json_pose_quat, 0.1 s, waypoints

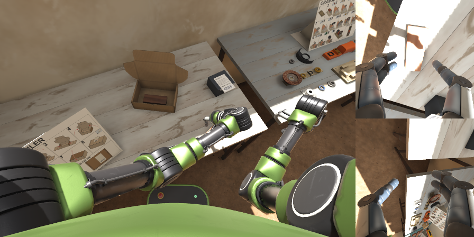R 454 -499 142, 42 0 -91, 75 55 35, 68, tips 0 -43 145, 12 42 147, -12 42 147. L 436 -176 83, 0 0 -100, 64 77 0, 73, tips 0 46 145, 12 -45 146, -12 -45 146. Base. Camera 95 -1 902, 44 1 -90, 2 -100 0
{"right": {"position": [0.454, -0.499, 0.142], "rotation": [0.191, 0.461, 0.860, 0.103], "gripper": 0.068, "thumb": [0.000, -0.043, 0.145], "index": [0.012, 0.042, 0.147], "middle": [-0.012, 0.042, 0.147]}, "left": {"position": [0.436, -0.176, 0.083], "rotation": [0.001, -0.341, -0.940, -0.002], "gripper": 0.073, "thumb": [0.000, 0.046, 0.145], "index": [0.012, -0.045, 0.146], "middle": [-0.012, -0.045, 0.146]}, "base": [0.000, 0.000, 0.000]}

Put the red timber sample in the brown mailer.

{"right": {"position": [0.453, -0.499, 0.142], "rotation": [0.192, 0.458, 0.862, 0.103], "gripper": 0.070, "index": [0.012, 0.043, 0.147], "middle": [-0.012, 0.043, 0.147]}, "left": {"position": [0.434, -0.175, 0.021], "rotation": [0.001, -0.355, -0.935, -0.001], "gripper": 0.063, "thumb": [0.000, 0.041, 0.145], "index": [0.012, -0.040, 0.146], "middle": [-0.012, -0.040, 0.146]}}
